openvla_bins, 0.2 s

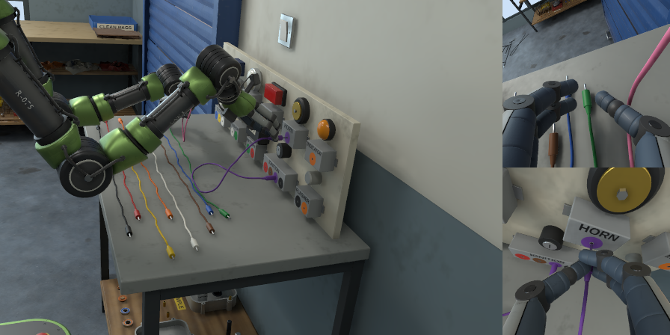R 50 -84 1230, 70 57 43, 53 -1 -85, 0, tips 0 -4 143, 12 1 144, -12 12 148. L -271 -186 1716, -43 20 88, 86 38 34, 19, tips 0 19 145, 12 -17 147, -12 -18 147. Base. Camera 580, 9 -91 -39

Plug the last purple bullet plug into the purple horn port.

131 128 129 128 127 128 0 128 128 128 128 128 128 128 128 128 128 128 128 128 128 128 39 128 128 128 128 128 128 128 128 128 128 128 128
